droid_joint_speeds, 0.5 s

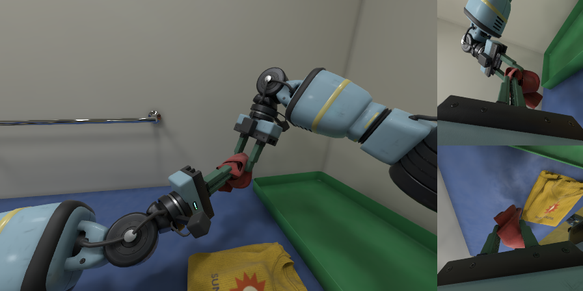R joints 149 21 -87 52 -59 101 100, 635 -129 200, -10 38 -92, -88 -47 -10, 39. L joints 135 29 -100 113 -34 -34 -139, 586 -76 202, 55 -80 22, 6 -23 -97, 4. Torso joints 213. Base. Head -8 18. Camera 266 -13 374, 94 -13 -31, -14 -99 0

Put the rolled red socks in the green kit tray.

[0.00, 0.00, 0.00, 0.00, 0.00, 0.00, 0.00, 0.64, 0.00, 0.04, 0.00, 0.05, 0.00, -0.01, -0.01, 1.00, 0.000, 0.000, 0.000, 0.000, 0.00, 0.00]
